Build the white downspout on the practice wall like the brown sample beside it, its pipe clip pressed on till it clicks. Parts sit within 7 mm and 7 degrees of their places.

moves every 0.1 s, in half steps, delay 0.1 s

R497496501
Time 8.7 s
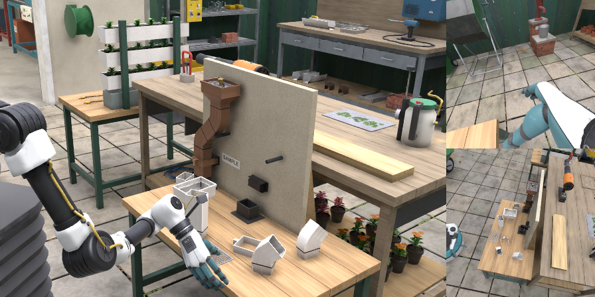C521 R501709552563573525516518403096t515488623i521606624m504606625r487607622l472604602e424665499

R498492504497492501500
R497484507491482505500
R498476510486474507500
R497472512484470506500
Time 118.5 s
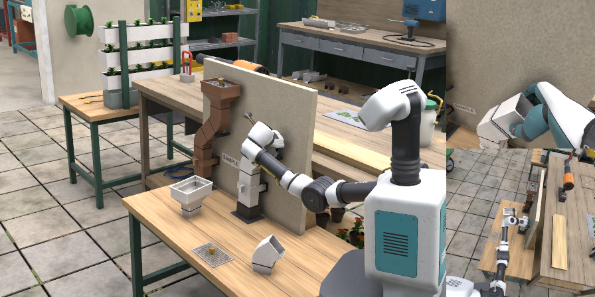C521 R543678708479579558580480557047t515515624i521578625m504577625r488576621l472576609e580677608

R497502503
Rt501530493l500498500
R501500498
hold
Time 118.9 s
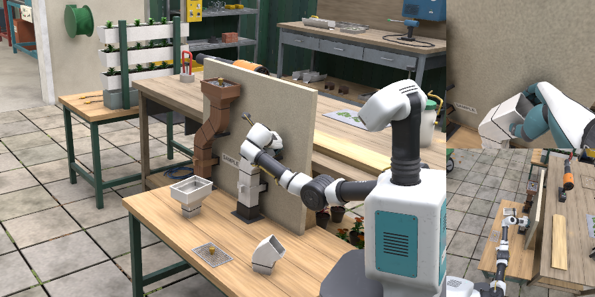C521 R542679709479579558580480557047t516515624i521578625m504577625r488576621l472576609e580676609

hold
Rt500516498i500493500m500496500r500498500l500499500
Rt499500500i500499500m500499500r500500501l500501500
Rt500498500i500502500m500502500r500502500l500502500
Rt500496500i500504500m500504500r500504500l500504500
Rt500490500i500511500m500511500r500510500l500512500
Rr500510500l500512500
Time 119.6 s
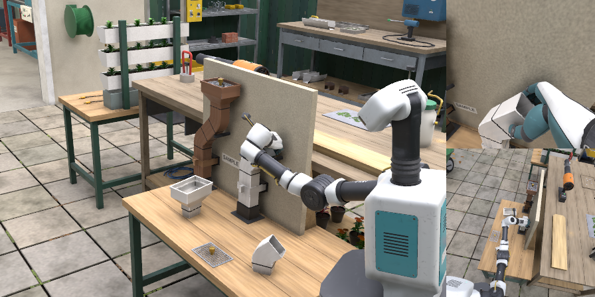C521 R542680709479579558580480557052t516513624i521580625m504578626r488577622l472578609e580676609

Rt499495500i500504500m500506500l500507500
Rt499500500l500502500
R506486492
R512468481t500502500
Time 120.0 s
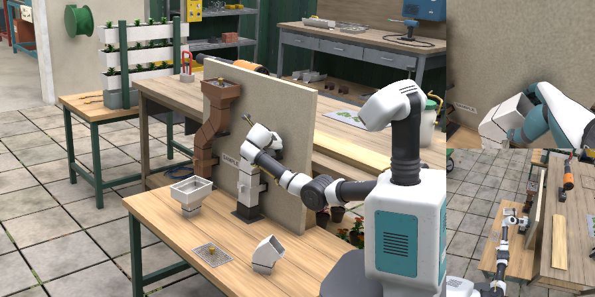C521 R542680710479579558580480557069t515504625i521588626m504588626r487588621l472590609e580676609

R520450472498496499500l500499500
R523442464499492497500
R521450465499480491500
R510470470497464486500
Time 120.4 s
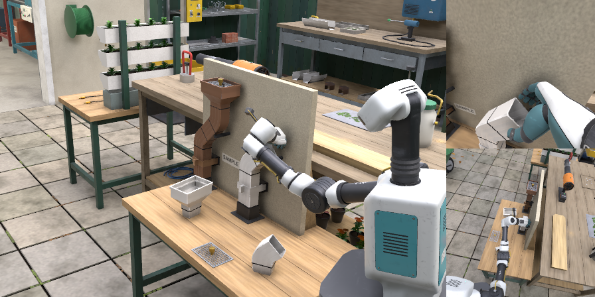C521 R545673705478579557578480559067t515506625i521588626m504588626r487588621l472589609e581679608

R503488473495452481500t500495500i500505500m500505500r500505500l500505499
R500496470496446479500
R498502462498446478500
R496504457500446478500
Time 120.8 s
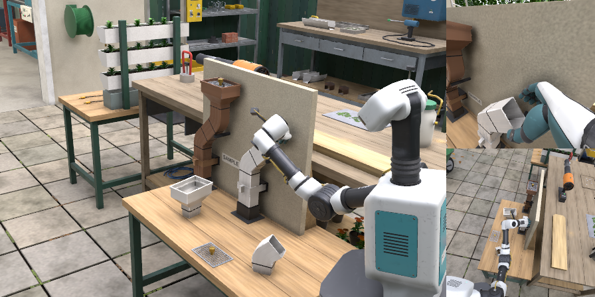C521 R546670700472583548556474579074t515503625i521591626m504591626r487592622l472593608e587685608

R494508456500446478500
R494510456500446478500
R493514454500446478500
R494516452500446478500
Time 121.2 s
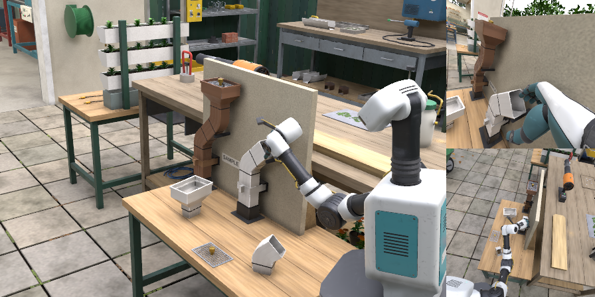C521 R545672691469588537519468593077t515501625i521592626m504593626r487593621l472594607e595693608

R490518450500446478500
R490520450502446479500
R491522449504446480500
R491522449504446480500
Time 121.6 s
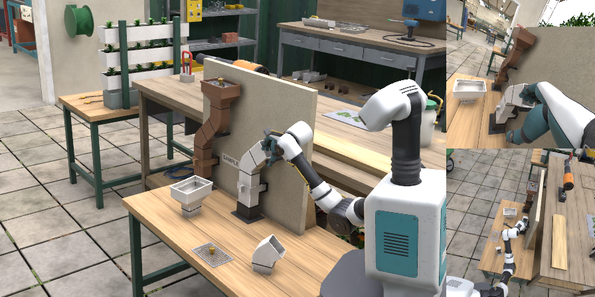C521 R543676682471592527480467592077t515501625i521592626m504593626r487593621l472594607e604697608

R491524449504446480500
R491524449503446482500
R494528448505446483500
R494528446505444483500
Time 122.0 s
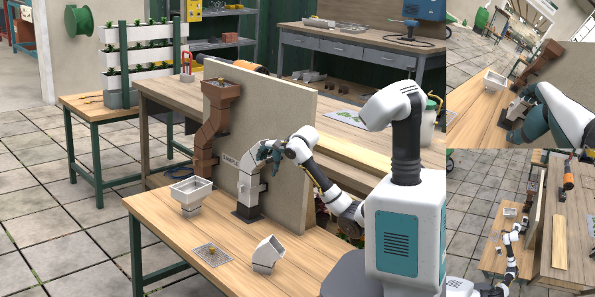C521 R542681673475595521449469580077t515501625i521592626m504593626r487593621l472594607e613700609

R496530446505444483500
R496530446506444485500
R498532447507444488500
R502534449507444488500
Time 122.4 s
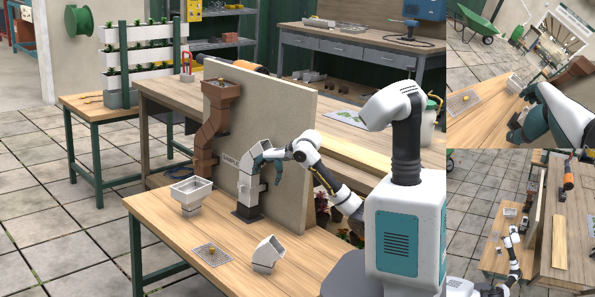C521 R541689662480597515417475550077t515501625i521592626m504593626r487593621l472594607e621700610

R504536450507444488500
R505538450508444490500
R505538450508444492500
R510540450507444494500
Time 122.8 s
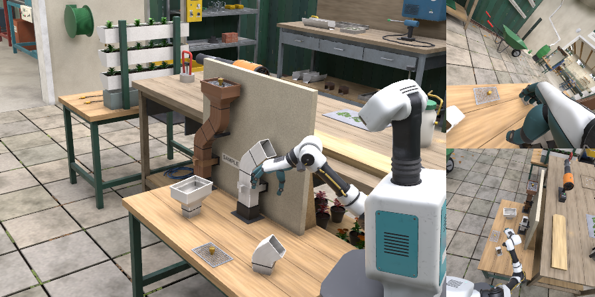C521 R542696652482597514403481513077t515501625i521592626m504593626r487593621l472594607e630700612

R511540448509444495500
R512540449508442497500
R515540448507442499500
R519538449506444502500
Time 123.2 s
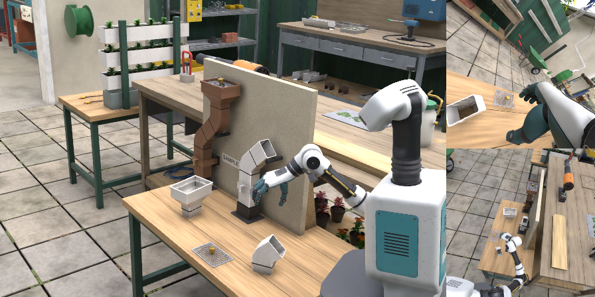C521 R543704644481597513403484480077t515501625i521592626m504593626r487593621l472594607e637699612

R521538448505444504500
R521536448505444504500
R523534449506442507500
R525532450505442509500
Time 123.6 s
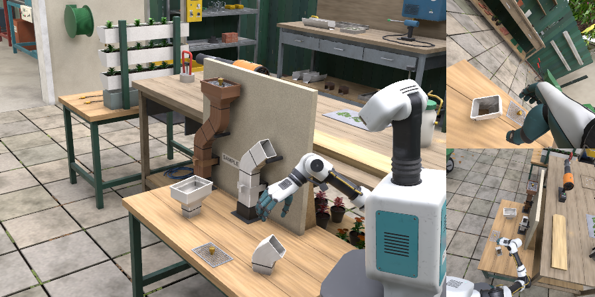C521 R547713633475597508421485440077t515501625i521592626m504593626r487593621l472594607e643698612

R527528455504444512500
R524524462503444514500
R520518472505448515500
R515510480504456517500
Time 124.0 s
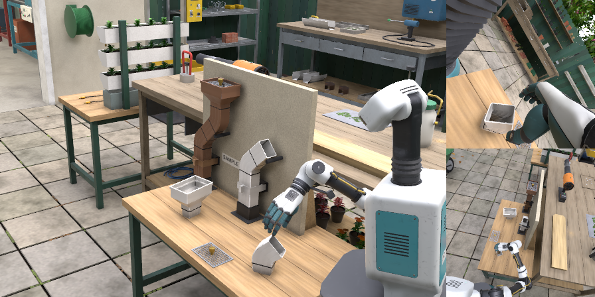C521 R552719624466594500451482415077t515501625i521592626m504593626r487593621l472594607e646698612

R509504489504468512500
R507502494501482507500
R502498494501490503500
R502498496
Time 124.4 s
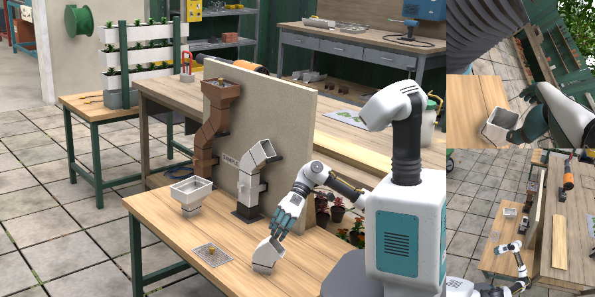C521 R554721621459591493474481405077t515501625i521592626m504593626r487593621l472594607e644698612

hold
hold
R489522500499500502500
R480546502
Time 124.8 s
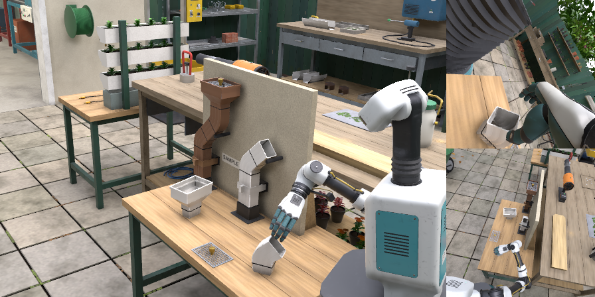C521 R554721621459591492476481405077t515501625i521592626m504593626r487593621l472594607e644698612

R474564505
R475564507t500504500i500496500m500495500r500496500l500496502
R480556507
R485542505t500504500i500496500l500497501
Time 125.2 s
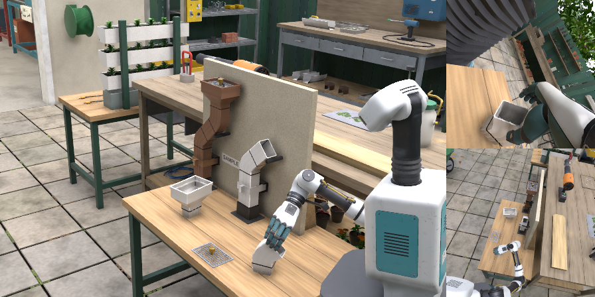C521 R549732622458590491476480405075t515502625i521592626m504592626r487592621l472593608e636705606

R491522501t500507500i499497500
Rt499500500i499500500
R501498498t500510500i500495500m500497499
Rt500504500m500494500r500494500l500494501
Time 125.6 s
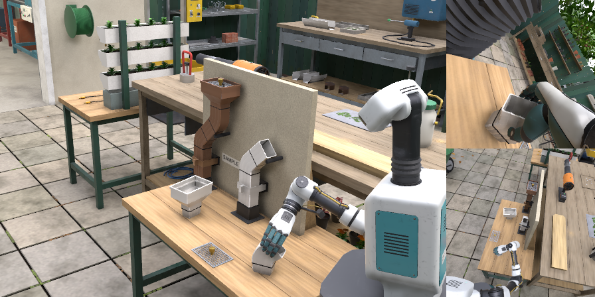C521 R547738623458590492476480405065t515508625i521587626m504588626r487589621l472590609e632707603

Rt500510500i500489500m500488500r500488500l500486501
Rt500510500i500489500m500488500r500488500l500487500
Rt500501500i500496500m500496500r500494500l500495499
Rt501509498m500501499l500502500
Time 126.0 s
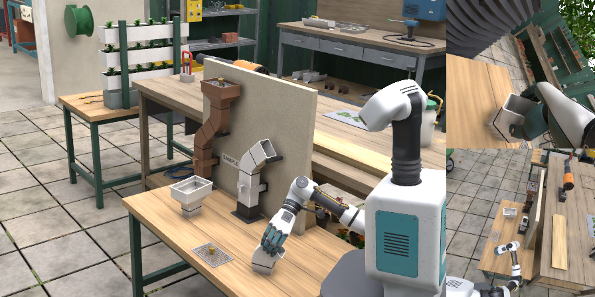C521 R547738623458590492476480405051t515513625i521579626m504578626r487579622l472578610e632707603

Rt502522496i500494499m501500499l500502500
R501494498t502530494i500488498m501496499r500497500l500499500
R501476498t501526495i499486498m500494499l500499500
R501454498t501528493i499481497m500489498r500495499l500499500
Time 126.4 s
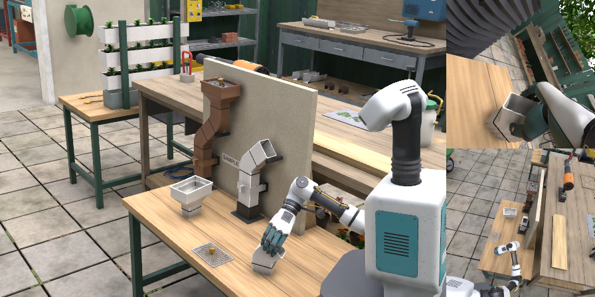C521 R547738623458590492476480405049t516517624i521581626m504580625r487579622l472579609e632707603

R501432498l501498500
R500422500500502500500
R498432510500510494500l500499500
R495452524498522488500
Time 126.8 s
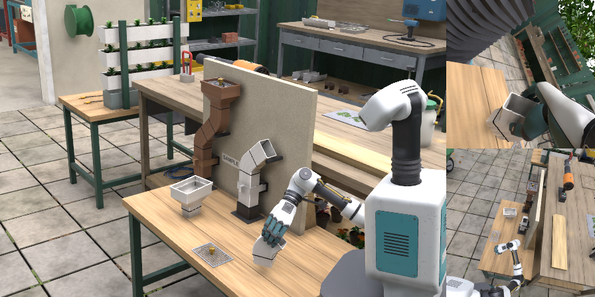C521 R548728623458590492475480405048t516516624i521579626m504578625r487577621l473577609e634704607

R492470536498530484500
R490476546498534484500
R491478548500536485500
R494480545500534485500
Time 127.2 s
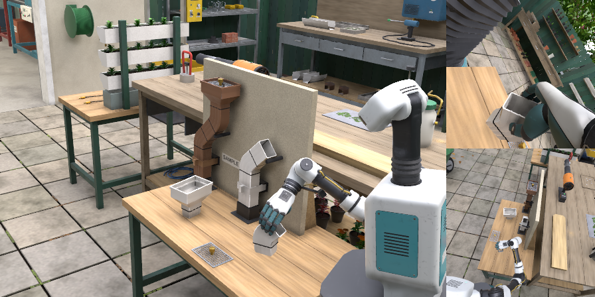C521 R546721630466594498457482411048t516516625i521579626m504578625r487577621l472577609e632701611

R497486527500522489500t499529492i500483497m500492498r501496500l501499500
R500492511500510496500
hold
hold
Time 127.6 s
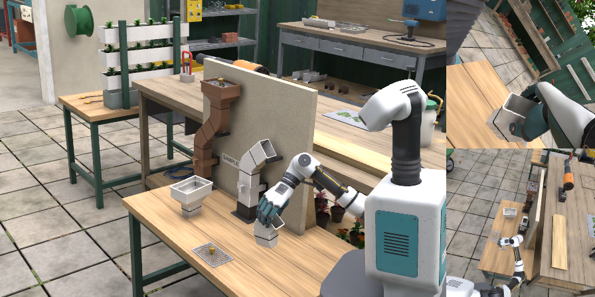C521 R546719637473596502442486420048t516516624i521579625m504578625r488577622l472577609e630699612

hold
B500502498
B501508492
B503516484
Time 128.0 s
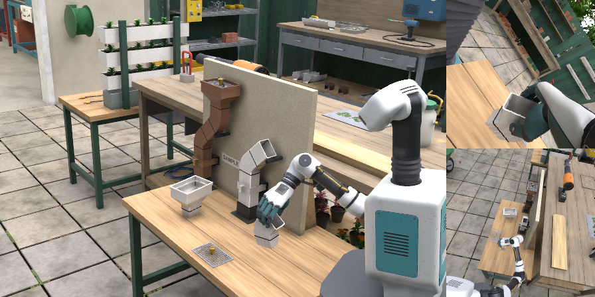C521 R546719637473596502442485420048t515516624i521579625m504578625r488577622l472577609e631699612

B505524475
R496494494 B506532466
B507540459
B509546452
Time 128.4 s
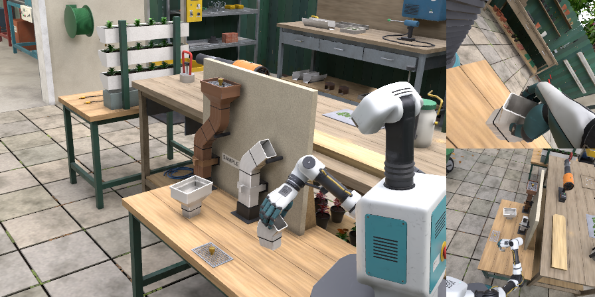C521 R549719634473596504436486425048t515516624i521579625m504578625r488577622l472577609e631699604

B511552445
B512557440
B513562435
B515566431
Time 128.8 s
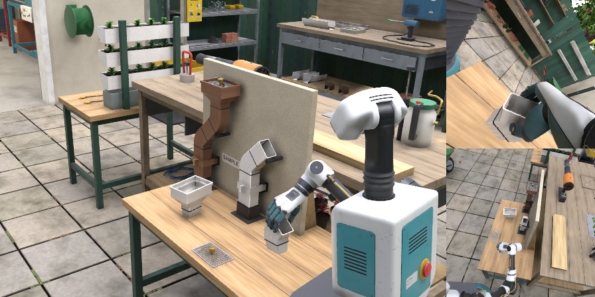C521 R554719627474596509424485437048t515516624i521579625m504578625r488577622l472577609e630699585

B515568429
B516569427
B516569426
B516569426
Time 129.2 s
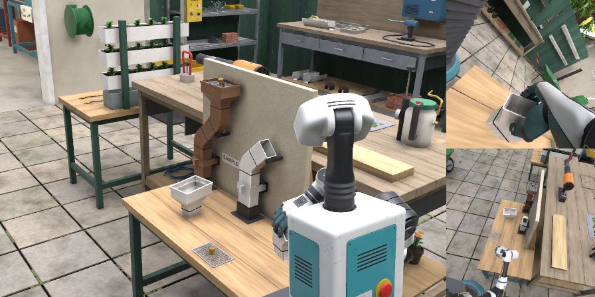C521 R558719617477596514412486454048t515516624i521579625m504578625r488577622l472577609e624699560

B515569427
B514566430
B513562435
B513558439
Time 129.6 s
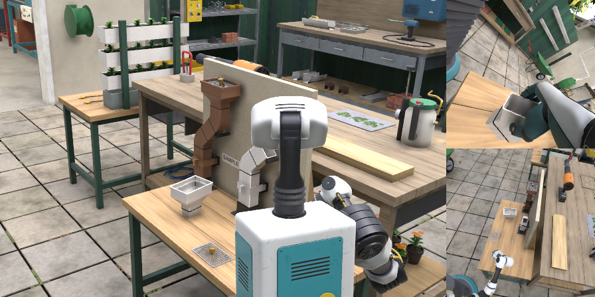C521 R561719607480596519404486474048t515516624i521579625m504578625r488577622l472577609e613699537

B511553444
B510547451
B508540457
B506532466
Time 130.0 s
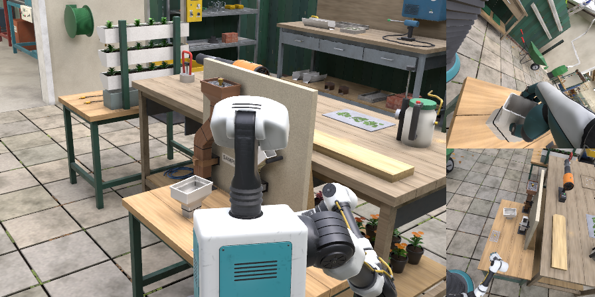C521 R561719599484596522402486490048t515516624i521579625m504578625r488577622l472577609e601699521

B504525474
B503517482
B501509490
B501504497
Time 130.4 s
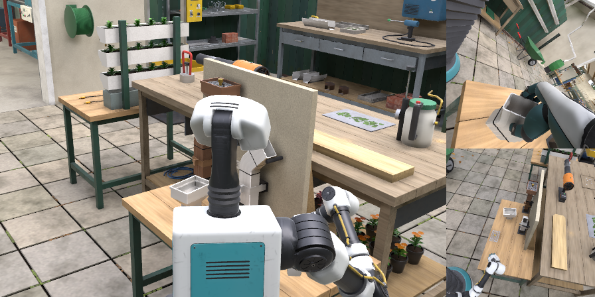C521 R561719595485596523401486497048t515516624i521579625m504578625r488577622l472577609e594699513

Rt499529493i500484497m501492499l499499500 B504505499
B508509496
B513515493
B517521492
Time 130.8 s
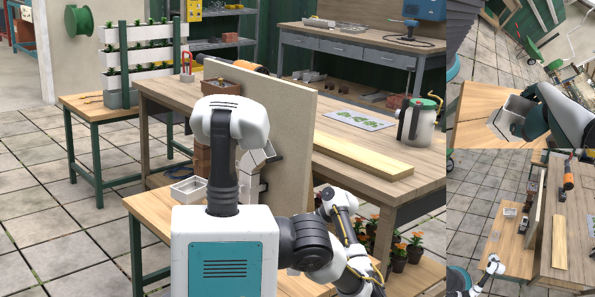C521 R560719597485596523401485498048t514516624i521579625m504578625r488578622l471577609e591699514

Rt501530493r500495499l501499500 B521526490
B524530488
B528535486
B531539484
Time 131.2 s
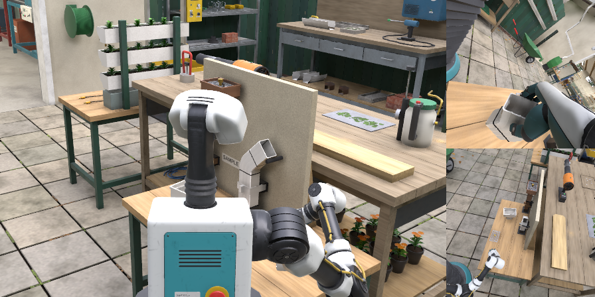C521 R552719603486596523401485501048t514515624i521578625m504578625r488577622l472577609e582699519

B535542482
B537545481
B539548481
B542551479
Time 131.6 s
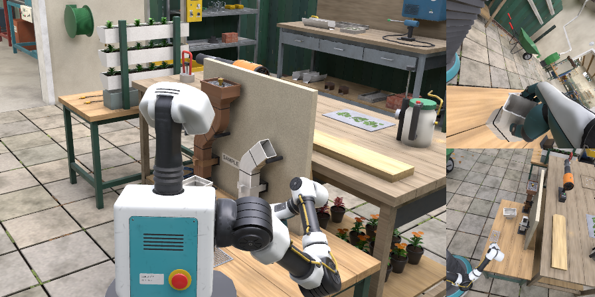C521 R541719613487596524401486506048t514515624i521578625m504578625r488577622l472576609e566699528

B545553478
B545554477
B546556477
B546556477
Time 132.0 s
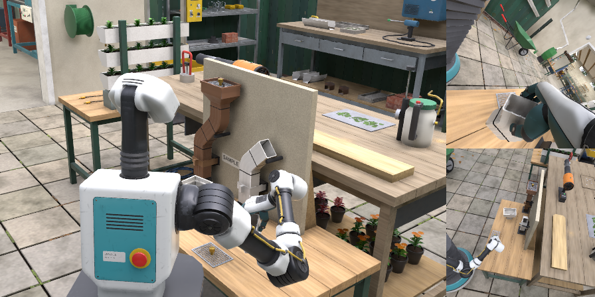C521 R526719629489596525402486513048t514515624i521578625m504578625r488577622l472576609e546699541

Rt502530493m500492498l502499500 B547557477
B548557476
B547557476
B545555477
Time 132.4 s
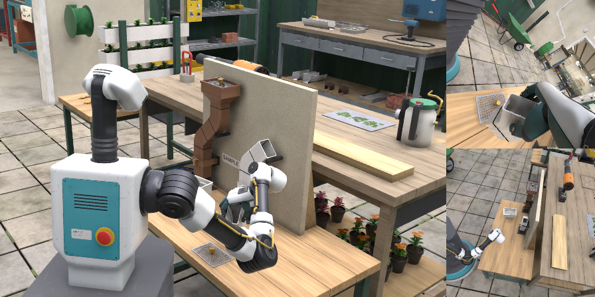C521 R512719645491596526403486520048t515515624i521578625m504578625r488577622l472576609e526699556

B544554478
B543552478
B541549479
B538546481
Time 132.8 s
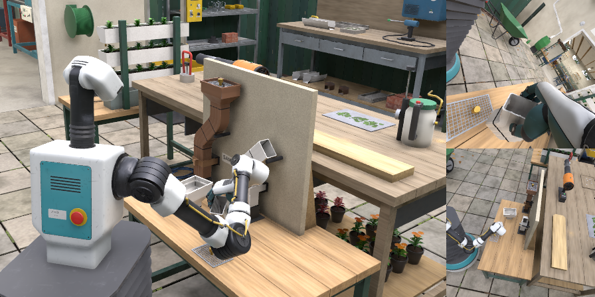C521 R501719659492596526404486525048t515515624i521578625m504578625r488577622l472576609e508699571

B536543482
B533540483
B529536485
B526533487
